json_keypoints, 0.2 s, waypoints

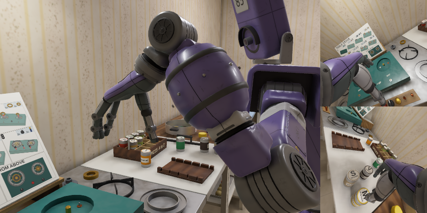R 313 -391 946, 1 0 -100, 83 55 1, 37, tips 15 11 124, 15 82 125, 7 44 74, -10 41 66. L 369 442 1146, 0 0 -100, -100 0 0, 96, tips 15 12 123, 21 -106 124, 4 -106 125, -13 -107 122. Base. Camera 124 882 1292, 36 -92 -17, -93 -36 -1
{"right": {"points": [312.1, -391.1, 1066.4, 289.0, -406.7, 946.2, 336.7, -375.0, 946.6], "thumb": [15.4, 10.6, 124.4], "index": [15.3, 82.2, 125.4], "middle": [6.5, 43.5, 73.9], "ring": [-9.9, 40.6, 66.0]}, "left": {"points": [368.9, 442.5, 1265.9, 311.3, 442.4, 1145.7, 427.3, 442.3, 1146.1], "thumb": [15.0, 12.0, 123.1], "index": [21.1, -105.7, 124.2], "middle": [4.0, -106.2, 125.3], "ring": [-12.6, -106.9, 121.5]}, "base": [0.0, 0.0, 0.000]}

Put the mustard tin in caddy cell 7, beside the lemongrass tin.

{"right": {"points": [290.0, -404.3, 1053.4, 266.0, -419.9, 933.4, 313.7, -388.2, 933.4], "thumb": [15.4, 10.0, 124.4], "index": [15.3, 82.3, 125.4], "middle": [6.5, 43.4, 73.2], "ring": [-9.9, 40.4, 65.2]}, "left": {"points": [369.4, 442.7, 1265.9, 311.8, 442.8, 1145.7, 427.8, 442.7, 1146.1]}, "base": [0.0, 0.1, 0.000]}
